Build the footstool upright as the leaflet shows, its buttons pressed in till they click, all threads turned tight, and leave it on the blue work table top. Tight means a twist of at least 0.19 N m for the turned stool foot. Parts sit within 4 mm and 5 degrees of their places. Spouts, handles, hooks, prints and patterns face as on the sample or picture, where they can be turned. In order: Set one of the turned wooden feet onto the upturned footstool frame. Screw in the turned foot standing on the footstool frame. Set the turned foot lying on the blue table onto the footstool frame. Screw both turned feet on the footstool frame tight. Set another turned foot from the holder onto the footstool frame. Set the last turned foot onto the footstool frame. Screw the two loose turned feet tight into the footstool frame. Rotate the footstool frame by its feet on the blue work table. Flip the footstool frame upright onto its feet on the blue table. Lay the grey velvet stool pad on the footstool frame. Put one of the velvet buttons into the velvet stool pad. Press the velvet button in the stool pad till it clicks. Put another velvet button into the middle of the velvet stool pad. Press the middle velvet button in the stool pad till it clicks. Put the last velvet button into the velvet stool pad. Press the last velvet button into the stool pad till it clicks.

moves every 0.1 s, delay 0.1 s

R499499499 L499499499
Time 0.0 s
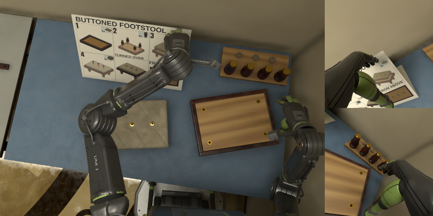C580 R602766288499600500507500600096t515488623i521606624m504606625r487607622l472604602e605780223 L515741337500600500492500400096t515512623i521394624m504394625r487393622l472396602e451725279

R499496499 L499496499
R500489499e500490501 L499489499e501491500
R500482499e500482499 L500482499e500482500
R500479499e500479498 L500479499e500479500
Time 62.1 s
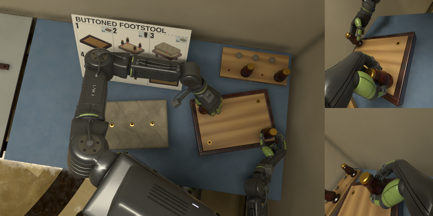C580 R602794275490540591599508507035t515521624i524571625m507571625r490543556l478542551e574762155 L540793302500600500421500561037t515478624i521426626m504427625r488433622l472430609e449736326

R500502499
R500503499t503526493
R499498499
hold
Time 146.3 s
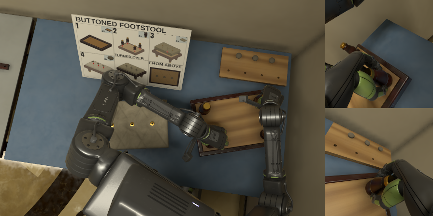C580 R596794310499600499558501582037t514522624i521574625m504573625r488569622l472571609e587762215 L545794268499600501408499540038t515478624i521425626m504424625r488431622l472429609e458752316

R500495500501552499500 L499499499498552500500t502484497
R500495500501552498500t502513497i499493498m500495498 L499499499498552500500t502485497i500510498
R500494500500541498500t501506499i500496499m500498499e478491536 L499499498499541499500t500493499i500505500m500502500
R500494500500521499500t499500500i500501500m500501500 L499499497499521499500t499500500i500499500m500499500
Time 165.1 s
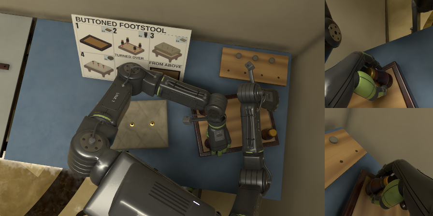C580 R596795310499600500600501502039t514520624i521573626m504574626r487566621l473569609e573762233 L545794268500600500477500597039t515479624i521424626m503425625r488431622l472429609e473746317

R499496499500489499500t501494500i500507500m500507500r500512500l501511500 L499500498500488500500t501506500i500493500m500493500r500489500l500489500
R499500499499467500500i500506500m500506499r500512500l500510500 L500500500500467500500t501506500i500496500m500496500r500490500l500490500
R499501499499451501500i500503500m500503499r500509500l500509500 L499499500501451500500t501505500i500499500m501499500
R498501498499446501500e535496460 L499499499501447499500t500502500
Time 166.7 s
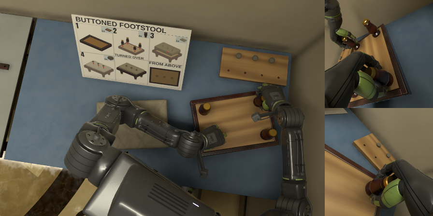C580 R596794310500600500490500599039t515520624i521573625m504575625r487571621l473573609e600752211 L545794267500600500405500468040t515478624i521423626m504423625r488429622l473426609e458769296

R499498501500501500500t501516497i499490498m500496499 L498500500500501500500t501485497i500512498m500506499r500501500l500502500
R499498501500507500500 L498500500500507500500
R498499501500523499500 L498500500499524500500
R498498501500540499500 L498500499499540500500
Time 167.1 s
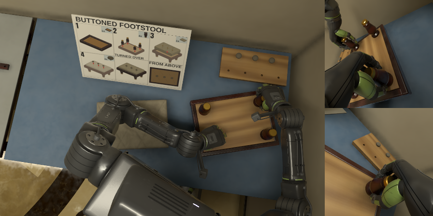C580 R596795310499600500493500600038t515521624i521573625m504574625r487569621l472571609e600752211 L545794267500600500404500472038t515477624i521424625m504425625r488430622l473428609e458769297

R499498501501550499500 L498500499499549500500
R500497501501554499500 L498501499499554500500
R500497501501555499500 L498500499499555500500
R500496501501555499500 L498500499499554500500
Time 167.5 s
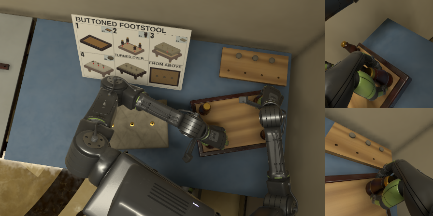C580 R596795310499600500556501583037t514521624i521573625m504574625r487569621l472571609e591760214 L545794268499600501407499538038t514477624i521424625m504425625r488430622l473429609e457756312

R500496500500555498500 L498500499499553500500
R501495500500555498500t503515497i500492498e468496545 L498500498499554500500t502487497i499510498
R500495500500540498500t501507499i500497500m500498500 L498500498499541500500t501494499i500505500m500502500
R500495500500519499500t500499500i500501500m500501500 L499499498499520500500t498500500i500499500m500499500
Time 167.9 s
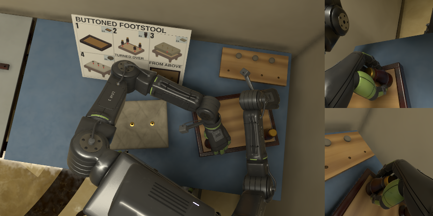C580 R595795310499600500599501517038t514521624i521573625m504574625r487569621l472571609e576763230 L545794268500600501461499592038t516478624i521425625m503425625r488431622l473429609e469745319

Rt500497500i500502500m500502500r500503500l500503500 Lt496502500i500496500m500497500r500497500l500497500
R500496499500499499500t501495500i500504500m500504500r500505500l500505500 L500500498500499500500t496504500i500494500m500495500r500495500l500495500
R499499499500483500500t501494500i500506500m500506500r500511500l500510500 L500500499500483500500t497508500i500495500m500494500r500489500l500491500
R499501498499463500500t501495500m500504500r500510500 L500500500501462500500t498507500i500498500m501498500l500492500
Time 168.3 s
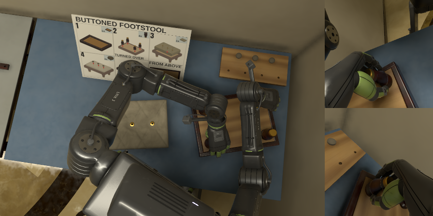C580 R596794311500600501600500501043t513518624i522575625m504577625r487571621l472573609e574762234 L545794267500600500477500597044t516481624i521422625m503422625r488428622l473426609e473744318

R499501498499450500500t501497500l500506500 L500500499501450500500t500505500l500494500e464520495
R498500498499447501500l500503500 L499499498500448500500t500501500e466532483
R498500498499446501500l500502500 L499499498500447500500
R498501498499445501500e535483470 L500499499501445500500t501499500
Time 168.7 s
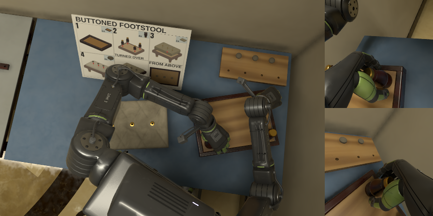C580 R596794311500600500580500561052t514513624i521580625m504581625r487581621l472582609e585762220 L545794267499600500424499565053t514488624i521420625m504420625r488419622l473418609e460752316

R499500498500446502500t500506500i500495500m500495500r500495500l500495500 L501499500501445499500t501494500i500505500m500505500r500505500l500504500
R501500498500448502500t500505500 L500499500501447499500
R501499499501456501500t500505500i500495500m500495500r500495500l500495500 L499498500501456500500t500495500i500505500m500505500r500505500l500504500
R500498500501475501500t500504500i500495500m500495500r500495500l500495500 L499498500501474500500t500496500i500499500m499500500r500505500l500504500
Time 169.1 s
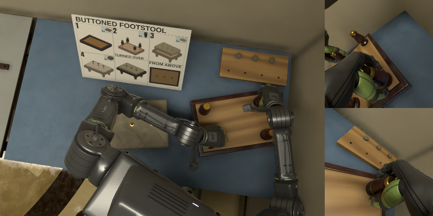C580 R595795310500600499513501599045t515517624i521577625m504577625r487577621l472579609e598754211 L545794267500600499400500491046t515483624i521422625m504422626r488423622l473421609e456766301

R499498500500491501500i500495500m500496500r500496500 L498499500501490500500t500496500i500499500m500499500l500504500
R498499500500498500500t501500500i500499500m501500500r500494500l500495500 Lt500499500i500502500m500501500r500504500l500505500
Rt501507499i499497499m500500499r500496500 Lt500494499i499506499m500504499
Rt501514498i499494499m500498500 Lt501488498i499509499m500506499
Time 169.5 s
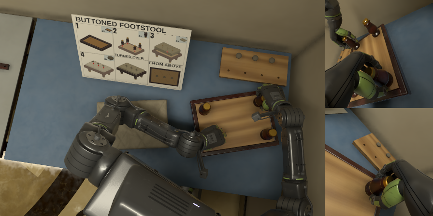C580 R596795310500600500490500599041t515518624i521573626m504573625r487572621l472573609e600751211 L545794267500600500405500468043t515479625i521422626m504422626r488428622l472425609e457770295

Rt501517496i499493498m500496499 Lt501485496i499511498m500506498
Rt501523495i500489498m500494499 Lt502479494i500514498m500508498
Rt502527493i500485497m501493498 Lt503467488i499521495m501511497
Rt502528492 Lt504466488i499522495
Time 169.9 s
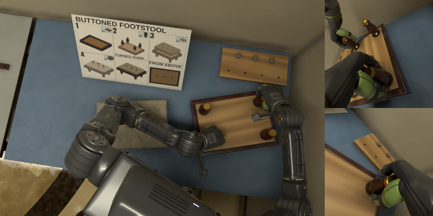C580 R596795310500600500490500599036t515522624i521572625m504573625r487569621l472572609e600751211 L545794267500600500405500468038t515476624i522423625m503424625r488429622l472427609e458770295

R499497501500501500500t502531489i499483495m501492497 L499499500500502500500t504465487i499524495m501514497r500502500l500502500
R499497501500504500500t503534487i499481494m500490497 L499499500500504500500i499524494
R499497501501509500500 L499499500500509500500
R499496502501513500500 L499499499500513500500m501513496
R499496502500515500500 L499500499500515500500
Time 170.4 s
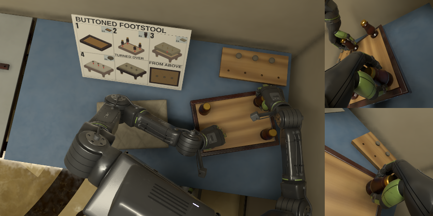C580 R596795310499600500496500600034t515523624i522572625m504573625r487569621l472572609e600752210 L545794268500600500403500474037t517476624i521424625m503425626r488431622l472429609e457769297

R499496502500514499500 L499500499499514499500
R499499500500496500500 L499499499500496500500t499465486
L499499499
R500498499
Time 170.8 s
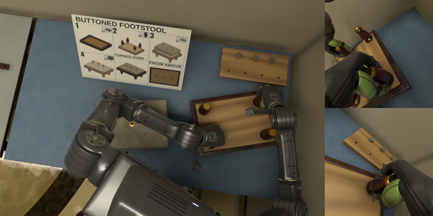C580 R595795310499600499507501600034t515524623i522572625m503573625r487569621l472572609e599754210 L545794268499600500401499485037t518476624i521423625m504425625r488431622l472429609e456767300

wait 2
Rt502526492i498483496m501491497 Lt500476493i499516497m501508498
Rt501520495i498486497m501492498 Lt500494499i500504500m500502500
Lt500502500i500499500m500499500r500498500l500498500
Lt500503500i500497500m500497500r500496500l500496500
Lt500508500i500494500m500494500r500491500l500490500
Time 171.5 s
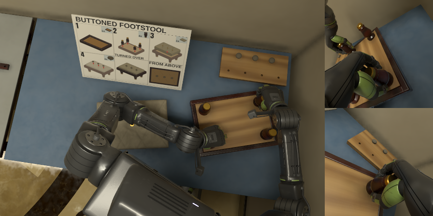C580 R595795310499600499503501600034t515524624i521573625m503573625r487569621l472572609e599753210 L545794268499600500402499481040t517478624i522422626m503424626r488431622l472429609e457768299

Rt501522494 Lt499511500i500492500m500492500r500490500l500491500
Rt501521494 Lt499508500i500496500m500497500l500492500
Rt501522494 Lt499503500i500502500m501501500
Rt501526492i499483496m501491497
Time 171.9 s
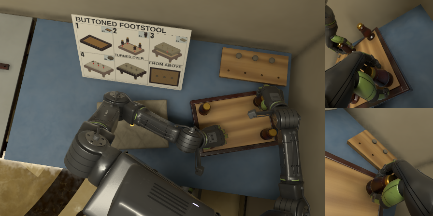C580 R595795310499600499503501600034t515524624i521573625m503573625r487569621l472572609e599753210 L545794268499600500402499481057t516487624i522415626m503417626r488420622l472419609e457768299

Rt502530490i499481495m501490497 L499499500500499500500i500504500
Rt502532488i499480494m501489496 L499499500500498500500
hold
Rt502534487i498476494m501485496r500496500l500496500 L499499499500498500500
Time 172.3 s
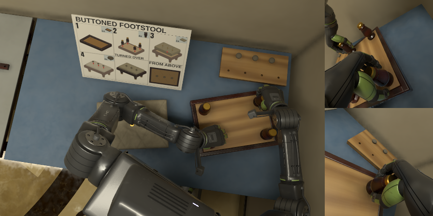C580 R596795310499600499503501600034t515524624i522573625m504573625r487569621l472572609e599753210 L545794268499600500402499480053t516487624i521420626m504419626r488419622l472417609e457768298

L499499499500492499500
L499499499500489499500
L499499499500492500500
hold
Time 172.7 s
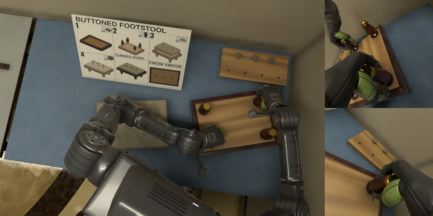C580 R595795310499600500503501600033t515524624i521572626m504573625r487566621l472568609e599753210 L545794268500600500404500471053t516487624i521420626m504420626r488419622l472417609e457769296

hold
Lt499495500i500505500m500506500r500505500l500507500
Ll500510500
Lt500495500i500505500m500506500r500505500l500504500
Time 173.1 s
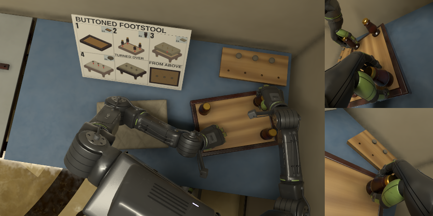C580 R595795310499600500503500600033t515524624i521572626m504573625r487565621l472568609e599753210 L545794268499600500405499468051t515487624i521421626m504421626r488420622l472418610e458770295

Lt500496500i499500499m500501499r500505500l500504500
Lt500496500
Lt500496500
Lt500499500i500503500m500502500r500502500l500502500
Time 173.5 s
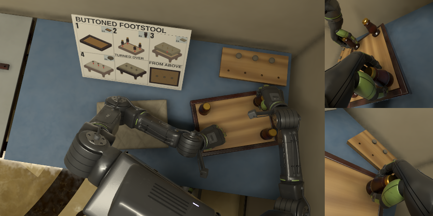C580 R595795310499600500503500600033t515524624i521572626m504573625r487565621l472568609e599753210 L545794268499600500405499468043t515481624i521422625m504424625r488427622l472426610e458770295

Lt501494499i500506500m500504500
Lt501487497i500509499m500506499
Lt501485497i500510499
Lt501485496i500511498m500507498r500502500l500502500
L499499499500499500500t501485497
L499499499501498500500
Li499511499
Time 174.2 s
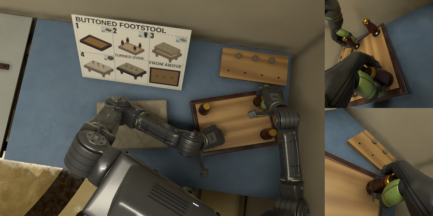C580 R595795310499600500503500600033t515524624i521572626m504573625r487565621l472568609e599753210 L545794268499600500406499467038t515477624i521423625m504425625r488431622l472429610e458770295

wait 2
Lt503479494i499515497m500509498
Lt504467488i499522495m500513497
L499499500500502500500t505464486i499523494
L499499500499507500500t505464486i499524494m501514496r500502500l500501500
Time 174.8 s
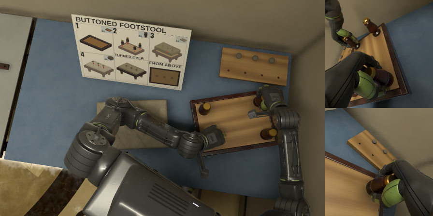C580 R595795310499600500503500600033t515524624i521572626m504573625r487565621l472568609e599753210 L545794268499600501406500466037t514477624i521423625m504425625r488431622l472429610e458770294

L499499500499512500500
Rt501535487i499477493m501485495 L499499499500514500500
L499499499500512499500t502465486i500525494
L499499498500507499500
